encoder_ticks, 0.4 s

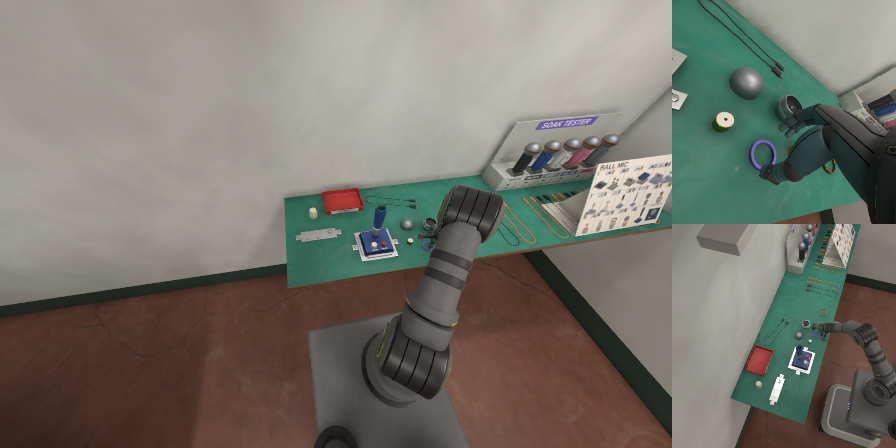R joints 37 48 -8 103 121 14 -127, 446 -320 824, 1 0 -100, 86 -51 0, 54, tips 12 6 104, 20 73 105, 5 73 106. Torso joints 591. Base. Camera 14 144 1557, 62 -12 -78, -18 -98 0
2468,2591,1955,3217,3423,2209,604,54,12,6,104,20,73,105,5,73,106,591,0,0,2048

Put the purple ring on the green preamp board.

2451,2609,1936,3211,3449,2219,588,54,12,6,104,20,73,106,5,73,106,591,0,0,2048
